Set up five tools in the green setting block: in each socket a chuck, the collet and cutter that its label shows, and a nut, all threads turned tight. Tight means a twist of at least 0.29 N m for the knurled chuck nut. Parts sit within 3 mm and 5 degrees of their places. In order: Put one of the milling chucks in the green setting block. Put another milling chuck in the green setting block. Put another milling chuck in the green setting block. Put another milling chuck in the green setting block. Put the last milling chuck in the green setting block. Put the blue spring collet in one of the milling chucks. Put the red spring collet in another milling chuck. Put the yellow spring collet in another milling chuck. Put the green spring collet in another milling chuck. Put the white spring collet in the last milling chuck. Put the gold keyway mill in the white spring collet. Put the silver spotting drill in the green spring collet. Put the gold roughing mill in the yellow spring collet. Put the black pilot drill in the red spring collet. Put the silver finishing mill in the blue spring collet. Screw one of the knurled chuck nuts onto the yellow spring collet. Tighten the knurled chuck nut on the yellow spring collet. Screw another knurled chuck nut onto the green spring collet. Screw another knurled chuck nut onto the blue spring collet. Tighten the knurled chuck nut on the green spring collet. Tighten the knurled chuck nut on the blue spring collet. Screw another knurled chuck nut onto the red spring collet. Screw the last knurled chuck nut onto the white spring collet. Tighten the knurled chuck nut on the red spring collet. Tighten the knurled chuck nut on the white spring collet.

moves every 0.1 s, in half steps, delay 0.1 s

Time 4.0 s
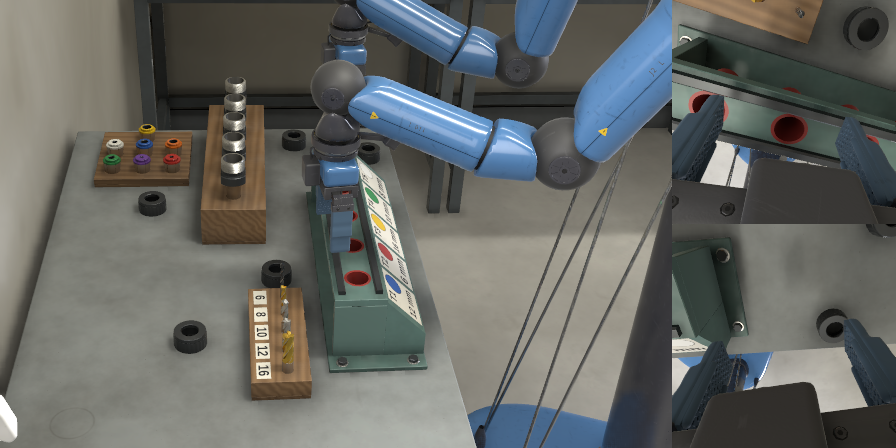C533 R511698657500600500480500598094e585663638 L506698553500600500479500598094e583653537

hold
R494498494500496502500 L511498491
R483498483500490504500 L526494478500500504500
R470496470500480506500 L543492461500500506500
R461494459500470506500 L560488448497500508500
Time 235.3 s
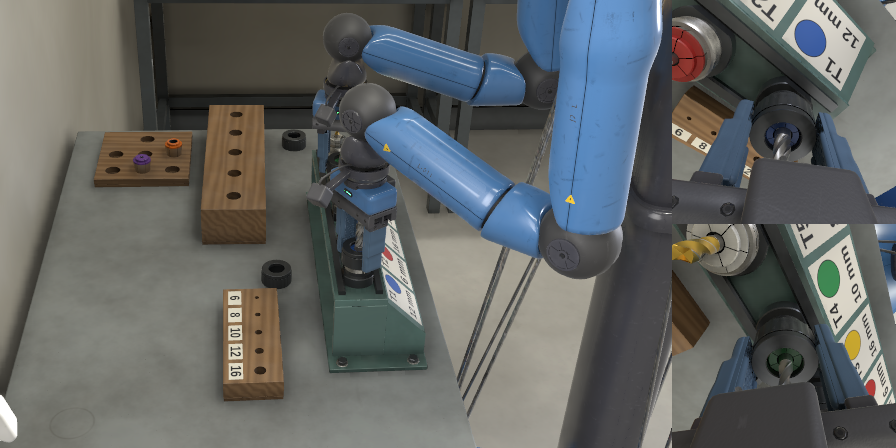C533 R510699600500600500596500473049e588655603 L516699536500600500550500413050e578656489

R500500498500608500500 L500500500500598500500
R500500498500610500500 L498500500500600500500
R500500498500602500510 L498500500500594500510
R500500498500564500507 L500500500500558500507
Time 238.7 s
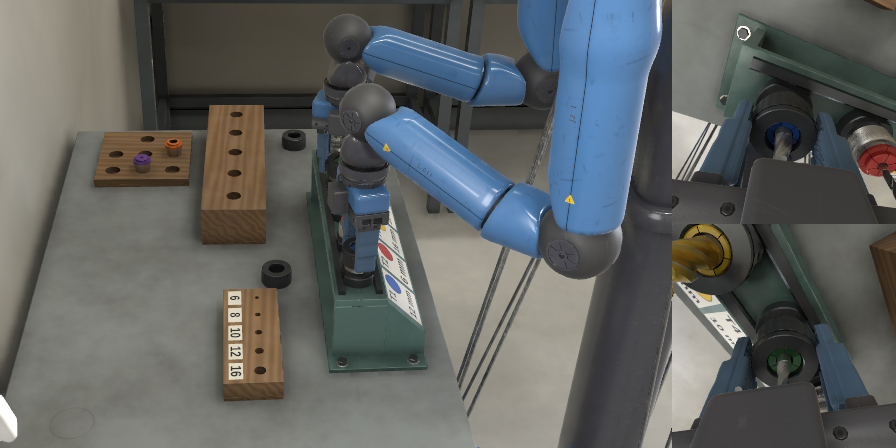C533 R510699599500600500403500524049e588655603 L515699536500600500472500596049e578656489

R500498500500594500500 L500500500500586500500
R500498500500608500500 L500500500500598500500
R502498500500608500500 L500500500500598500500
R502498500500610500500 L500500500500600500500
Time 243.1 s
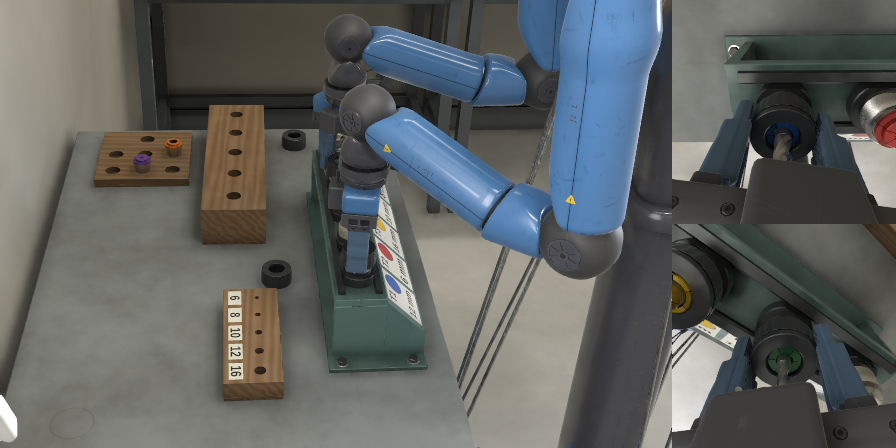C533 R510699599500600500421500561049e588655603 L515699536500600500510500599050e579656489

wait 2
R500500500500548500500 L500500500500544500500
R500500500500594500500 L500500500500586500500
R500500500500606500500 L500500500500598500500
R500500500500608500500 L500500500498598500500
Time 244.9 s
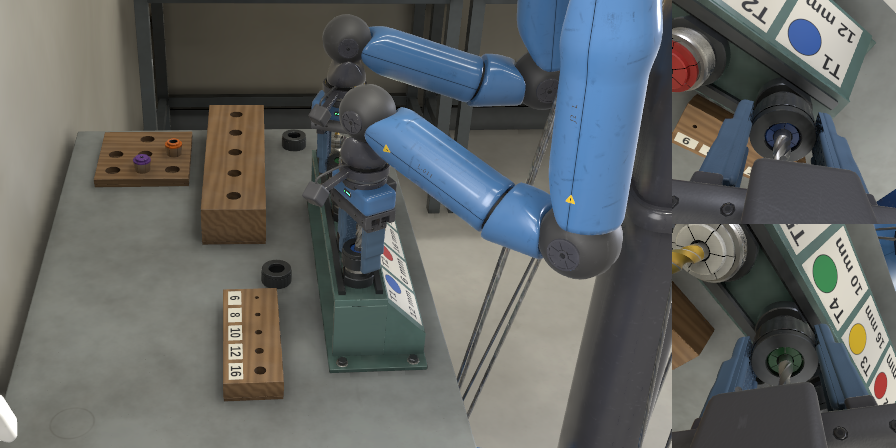C533 R510699599500600500593500464049e588655603 L516699536501600500542500409049e578656489

R502500500500610500500 L498500500500600502500
R502500500502602500510 L498500500500594500510
R502500500502564500507 L498500500500558500507
R502500500500516500500 L498500502502514502500
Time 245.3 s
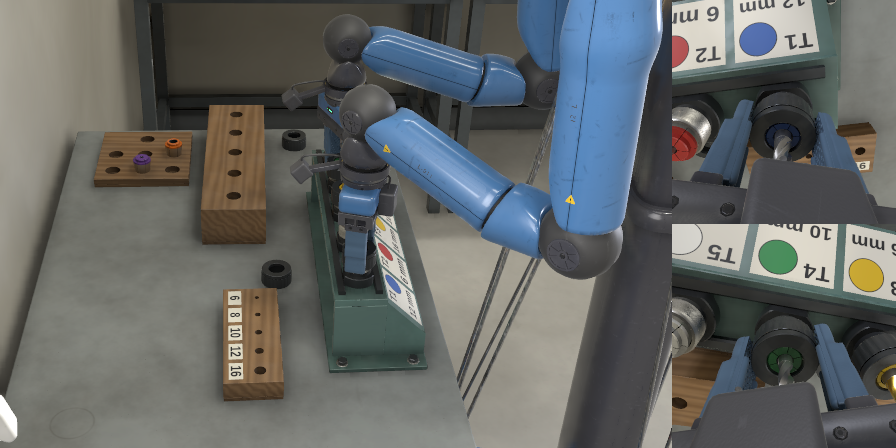C533 R509699599500600500537500407049e588655603 L516699536501600500469500405049e578656489

R502500500500458500500 L498500502502462502500
R500500500500412500500 L500500500500420500500
R500500500500394500500 L500500498500404500500
R500498500500392500500 L500500500500402500500
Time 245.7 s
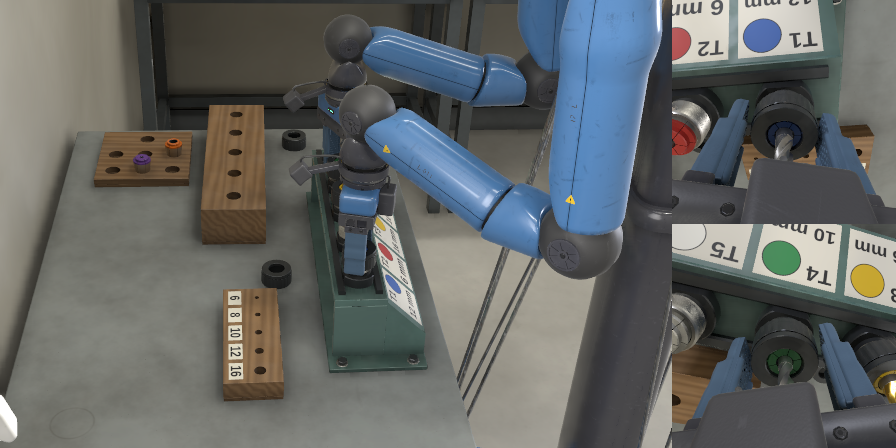C533 R510699599500600500559500419056e588655603 L515699536500600500491500400056e578656489

R500498500500392500500 L500500500500400500500
R498500500500392500500 L500498500500400500500
R500500500500392500500 L502498500500402500500
R500500500500390500500 L502500500500402500500
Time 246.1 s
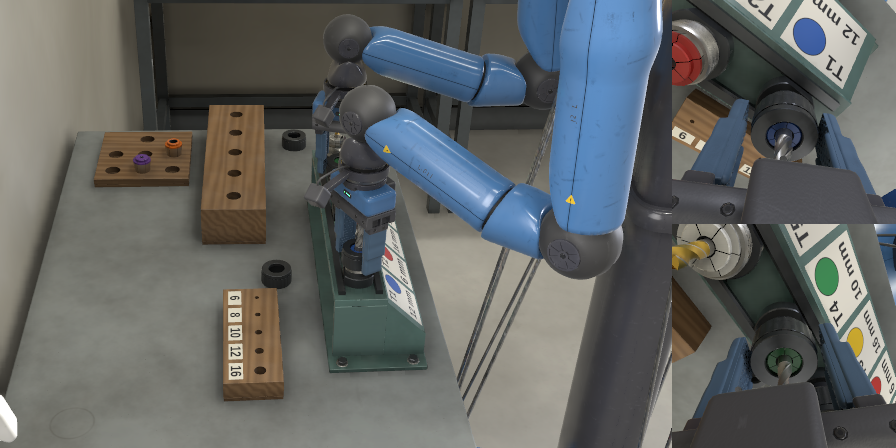C533 R510699599500600500599500489056e588655603 L515699536500600500562500422056e578656489

R500500500500390500500 L500500500500400500500
R500500500500392500500 L500500500500400500500
R500498500500392500500 L500500500500400500500
R500498500500392500500 L500500500502400500500
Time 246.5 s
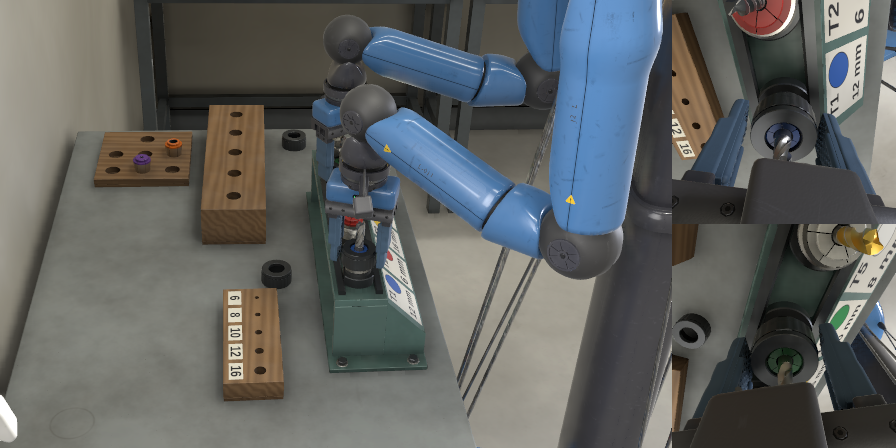C533 R510699599500600500575500566056e588655603 L515699536500600500599500487056e578656489

R500500500500392500500 L500500500502402500500
R500500500500390500500 L500500500500402498500
R502500500500390500500 L500498500500400498500
R500500500500392500500 L500498500500400500500
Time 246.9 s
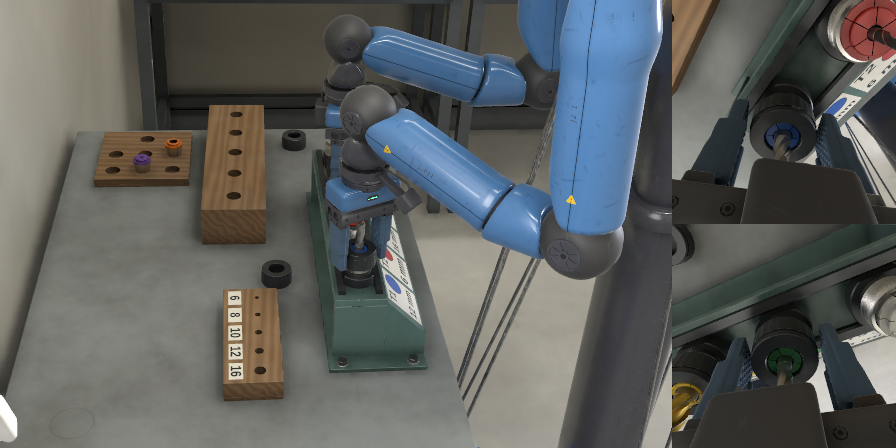C533 R510699599500600500501500600056e588655603 L515699536500600500581500559056e578656489

R500500500500392500500 L500500500500400500500
R500500500500398500484 L500500500500408500483
R500498500500436500500 L500500500500442500500
R500498500500476500500 L500500500500478500500
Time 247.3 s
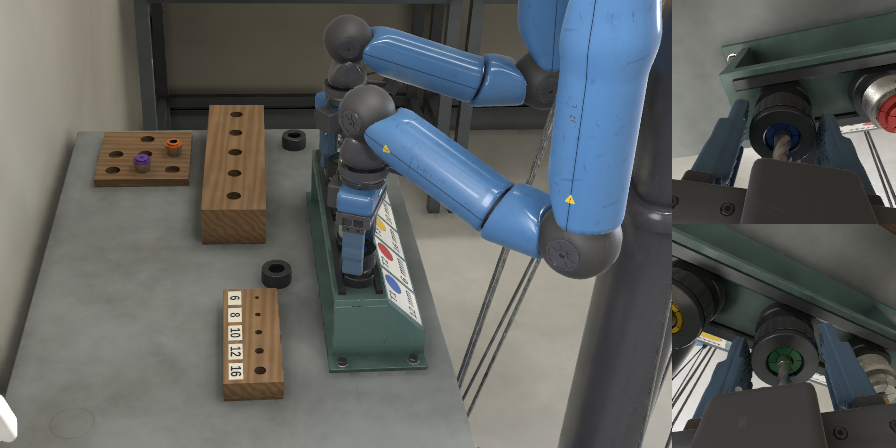C533 R510699599500600500428500569056e588655603 L515699536500600500520500598056e578656489

hold
hold
hold
hold
R500500500502546500500 L500498500500542500500
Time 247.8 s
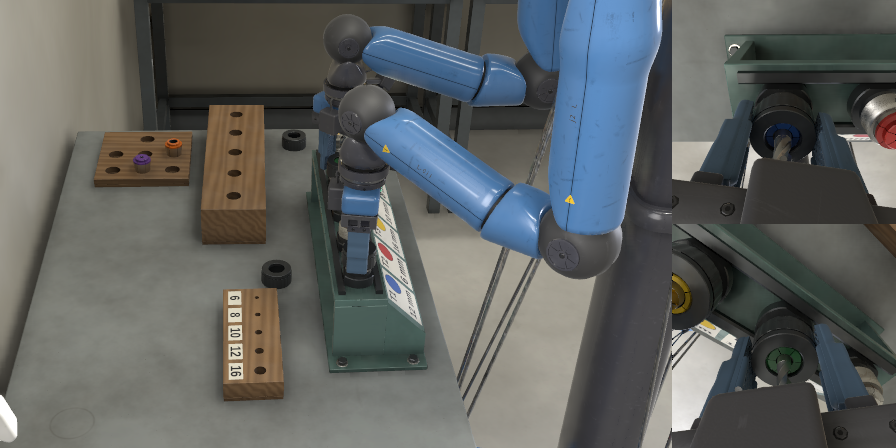C533 R510699599500600500421500561049e588655603 L515699536500600500510500600049e578656489

R500500500502594500500 L500498500500586500500
R500500500500608500500 L500498500500600500500
R500500500500608500500 L500498500500600500500
R500500500500608500500 L500498500500598500500
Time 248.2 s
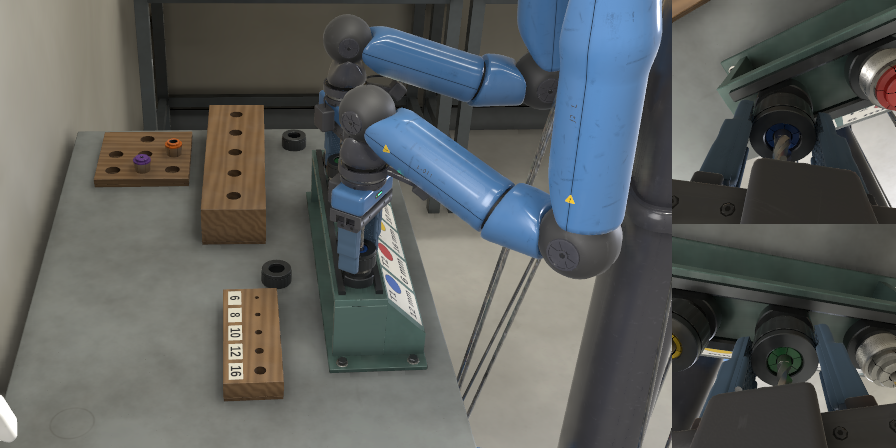C533 R510699599500600500466500594049e588655603 L515699536500600500558500582049e578656489

R500500500500610500500 L500500500500598500500
R500500500500610500500 L500500500500600500500
R500500500500608500500 L500500500500600500500
R500500500500608500500 L500500500500598500500
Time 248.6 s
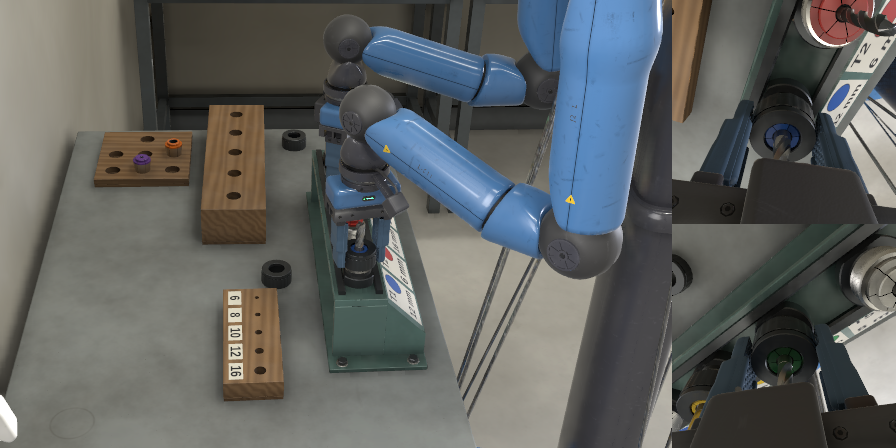C533 R510699599500600500547500588049e588655603 L516699536500600500598500519049e578656489

R500500500500610500500 L498500498500600500500
R500500500500608500500 L498498498500600500500
R500500500500608500500 L498498500500600500500
R502500500500608500500 L498498500500598500500
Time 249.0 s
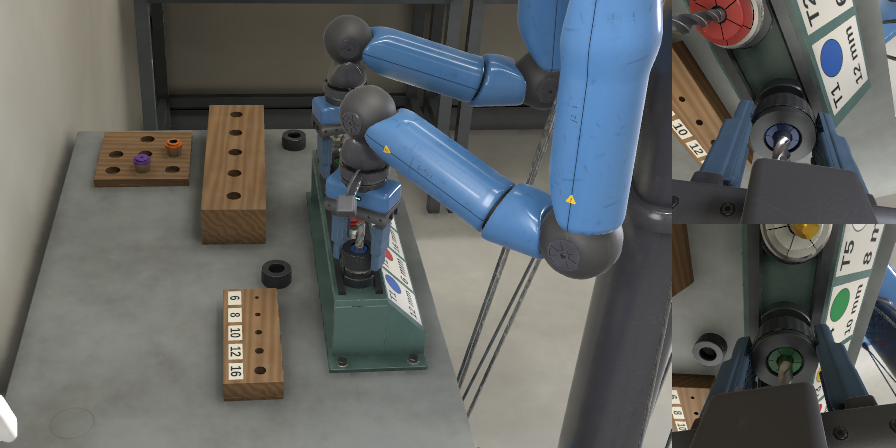C533 R510699599500600500597500525049e588655603 L516699536500600500584500446049e578656489

R502500500500610500500 L498500500500598500500
R502500500500610500500 L498500500500600502500
R502500500500610500500 L498500500500600502500
R502500500500608500500 L498498500500600500500
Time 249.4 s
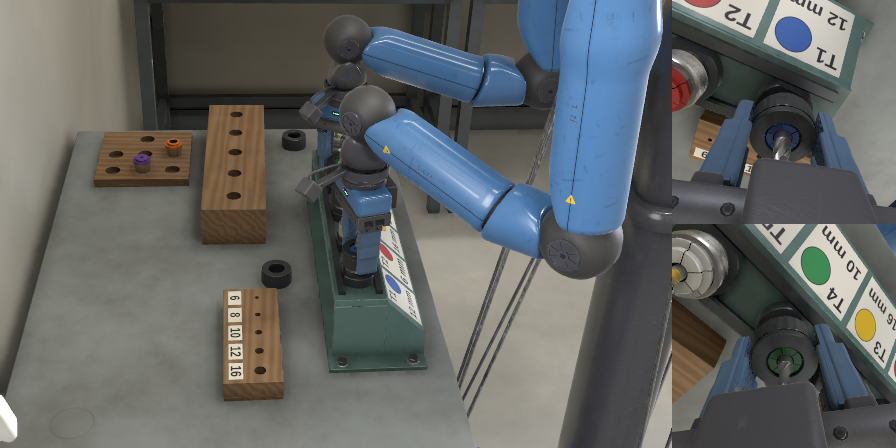C533 R509699599500600500583500445049e588655603 L516699536500600500524500403049e579656489

R502500500500600500510 L498498500500592500510
R502500500500564500507 L498498500500558502507
R502500500500518500500 L498498500500516502500
R502500500500462500500 L498498502500466500500
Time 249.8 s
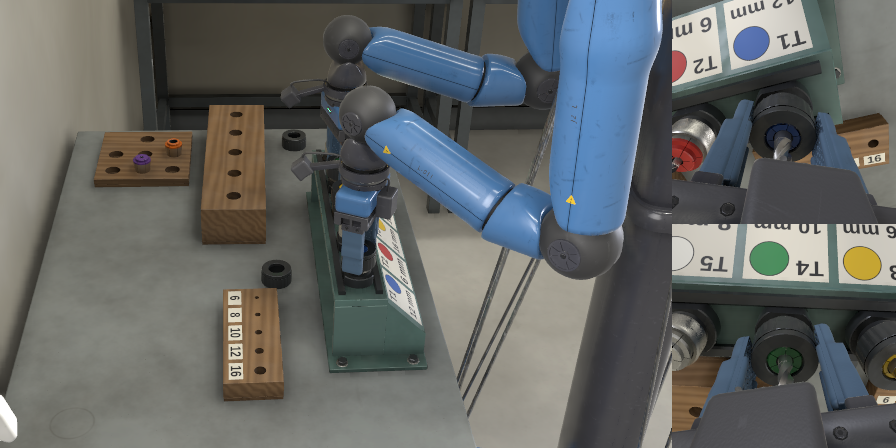C533 R509699599500600500529500404049e588655603 L516699536500600500462500407049e579656489

R502500500500418500500 L500500500500426500500
R500500500500402500500 L500500500500410500500
R500500500500398500500 L500500500500406500500
R500500500500398500500 L500500500500406500500
